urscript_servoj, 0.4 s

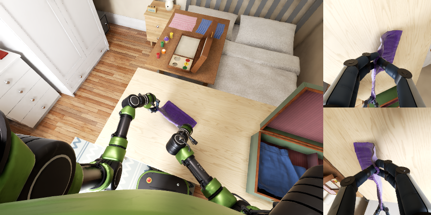R joints -44 -16 101 -58 -71 -85, 411 -75 162, 35 -3 -94, -78 55 -31, 0, tips 0 -9 146, 12 5 148, -12 4 146. L joints -1 -1 87 50 -49 127, 542 108 162, 14 -31 -94, 78 -54 30, 0, tips 0 6 146, 12 -4 146, -12 -4 147. Torso joints 842. Base. Head 8 62. Camera 96 9 1029, 46 7 -88, 14 -99 0
servoj([-0.7718, -0.2707, 1.7675, -1.0176, -1.2389, -1.4908]) # right
rq_move(255) # right
set_thumb([0.000, -0.009, 0.146]) # right
set_index([0.012, 0.005, 0.148]) # right
set_middle([-0.012, 0.004, 0.146]) # right
servoj([-0.0124, -0.0119, 1.5243, 0.8747, -0.8619, 2.2188]) # left
rq_move(255) # left
set_thumb([0.000, 0.006, 0.146]) # left
set_index([0.012, -0.004, 0.146]) # left
set_middle([-0.012, -0.004, 0.147]) # left
set_torso([0.842])
set_base([0.000, 0.000, 0.0000])
set_head([0.1413, 1.0829])

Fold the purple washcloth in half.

servoj([-0.9329, -0.2575, 1.6237, -1.1031, -1.3105, -1.2850]) # right
set_thumb([0.000, 0.022, 0.126]) # right
set_index([0.012, -0.021, 0.133]) # right
set_middle([-0.012, -0.019, 0.133]) # right
servoj([0.0659, -0.0822, 1.4633, 1.0676, -0.8328, 1.9594]) # left
set_thumb([0.000, -0.024, 0.126]) # left
set_index([0.012, 0.018, 0.134]) # left
set_middle([-0.012, 0.020, 0.133]) # left
set_base([0.000, 0.000, 0.0001])
